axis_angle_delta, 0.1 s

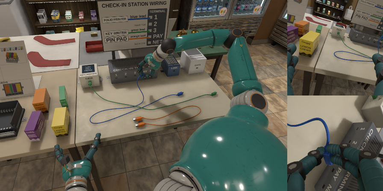R 616 -145 132, 52 25 -82, 80 20 57, 4, tips 0 -25 150, 12 -6 137, -12 -2 141. L 433 330 139, 87 -48 -11, -45 -87 21, 126, tips 0 75 145, 12 -74 147, -12 -74 147. Base. Camera 7 422 721, 53 -52 -67, -68 -73 3

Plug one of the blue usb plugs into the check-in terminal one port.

right position: 1.6 2.2 -0.7; rotation: 0.33 -0.80 0.50 9.9; gripper: 0.1; thumb: 0.0 1.6 -0.5; index: 0.0 -1.1 -0.9; middle: 0.0 -1.3 -0.8
left position: 0.0 0.0 0.0
base: 0.0 0.0 0.0
